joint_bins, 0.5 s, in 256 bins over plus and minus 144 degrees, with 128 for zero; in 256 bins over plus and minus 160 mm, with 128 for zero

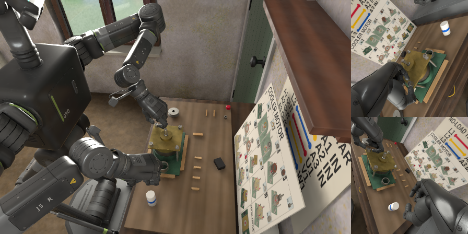R joints 119 71 -109 129 85 -56 26, 394 -215 164, 0 0 -100, 82 58 -1, 9, tips 17 30 106, 18 65 108, 6 43 74, -10 40 66, -21 39 59. L joints 109 32 -108 136 54 -73 84, 363 53 103, 5 10 -99, -90 44 0, 10, tips 18 -30 106, 17 -65 108, 6 -44 74, -10 -40 66, -21 -39 60. Torso joints 290. Base. Camera 546 -530 744, -13 70 -70, 99 15 -3

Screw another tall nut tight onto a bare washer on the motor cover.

128 128 128 128 128 128 128 24 128 128 128 128 128 128 128 128 128 128 128 128 128 128 128 128 114 129 118 145 107 165 26 128 128 128 128 128 128 128 128 128 128 128 128 128 128 128 129 128 128 128
